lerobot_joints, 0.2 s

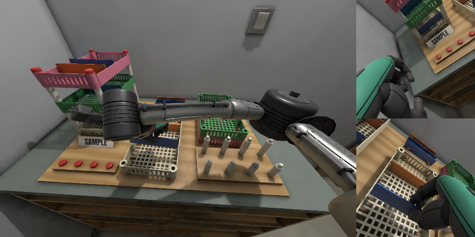R joints 93 14 -81 117 51 -115 107, 409 45 993, 5 -1 -100, 96 -26 5, 0, tips 15 41 124, 24 54 125, 6 54 125, -10 42 56, -22 42 51. L joints 120 134 -67 132 111 -92 -6, 227 445 1111, 0 0 -100, -99 15 0, 19, tips 17 -23 107, 17 -71 107, 7 -44 74, -10 -40 66, -21 -39 60. Torso joints 235. Base. Camera 148 -9 1296, 76 -9 -64, -10 -99 1
{"right_j1.pos": 92.6, "right_j2.pos": 13.9, "right_j3.pos": -81.0, "right_j4.pos": 117.2, "right_j5.pos": 50.5, "right_j6.pos": -114.7, "right_j7.pos": 106.6, "right_grip.pos": 0, "right_thumb_x.pos": 15.0, "right_thumb_y.pos": 40.9, "right_thumb_z.pos": 123.5, "right_index_x.pos": 23.6, "right_index_y.pos": 53.6, "right_index_z.pos": 124.9, "right_middle_x.pos": 6.3, "right_middle_y.pos": 53.9, "right_middle_z.pos": 124.6, "right_ring_x.pos": -10.5, "right_ring_y.pos": 42.3, "right_ring_z.pos": 56.2, "right_little_x.pos": -22.0, "right_little_y.pos": 41.8, "right_little_z.pos": 50.8, "left_j1.pos": 120.0, "left_j2.pos": 133.8, "left_j3.pos": -67.3, "left_j4.pos": 132.2, "left_j5.pos": 110.7, "left_j6.pos": -92.3, "left_j7.pos": -6.1, "left_grip.pos": 19, "left_thumb_x.pos": 16.8, "left_thumb_y.pos": -23.4, "left_thumb_z.pos": 106.6, "left_index_x.pos": 16.8, "left_index_y.pos": -70.6, "left_index_z.pos": 107.4, "left_middle_x.pos": 6.5, "left_middle_y.pos": -43.6, "left_middle_z.pos": 73.9, "left_ring_x.pos": -10.0, "left_ring_y.pos": -40.3, "left_ring_z.pos": 66.0, "left_little_x.pos": -21.4, "left_little_y.pos": -39.0, "left_little_z.pos": 59.6, "t1.pos": 235.4, "forward.pos": 0.0, "left.pos": 0.0, "turn_left.pos": 0.0}

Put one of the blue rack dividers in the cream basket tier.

{"right_j1.pos": 93.4, "right_j2.pos": 14.7, "right_j3.pos": -83.1, "right_j4.pos": 118.7, "right_j5.pos": 49.4, "right_j6.pos": -112.7, "right_j7.pos": 106.7, "right_grip.pos": 0, "right_thumb_x.pos": 17.0, "right_thumb_y.pos": 58.8, "right_thumb_z.pos": 115.9, "right_index_x.pos": 21.7, "right_index_y.pos": 45.3, "right_index_z.pos": 121.4, "right_middle_x.pos": 5.5, "right_middle_y.pos": 45.4, "right_middle_z.pos": 120.4, "right_ring_x.pos": -10.7, "right_ring_y.pos": 42.5, "right_ring_z.pos": 56.1, "right_little_x.pos": -21.3, "right_little_y.pos": 41.0, "right_little_z.pos": 51.3, "left_j1.pos": 120.0, "left_j2.pos": 133.8, "left_j3.pos": -67.3, "left_j4.pos": 132.2, "left_j5.pos": 110.7, "left_j6.pos": -92.3, "left_j7.pos": -6.1, "left_grip.pos": 20, "left_thumb_x.pos": 16.8, "left_thumb_y.pos": -23.3, "left_thumb_z.pos": 106.8, "left_index_x.pos": 17.3, "left_index_y.pos": -71.0, "left_index_z.pos": 107.9, "left_middle_x.pos": 6.4, "left_middle_y.pos": -43.6, "left_middle_z.pos": 74.5, "left_ring_x.pos": -10.0, "left_ring_y.pos": -40.0, "left_ring_z.pos": 66.0, "left_little_x.pos": -21.1, "left_little_y.pos": -39.4, "left_little_z.pos": 59.6, "t1.pos": 235.5, "forward.pos": 0.0, "left.pos": 0.0, "turn_left.pos": 0.0}
